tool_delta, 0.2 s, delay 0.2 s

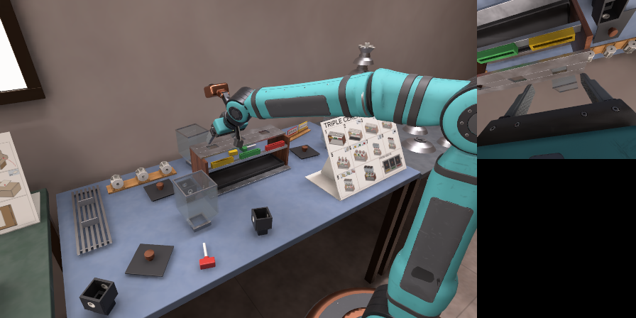R -67 446 928, -36 74 57, -85 0 -53, 90. Base. Camera 668, 0 50 86, 100 1 0

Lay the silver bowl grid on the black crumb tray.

R500501500 B578563500
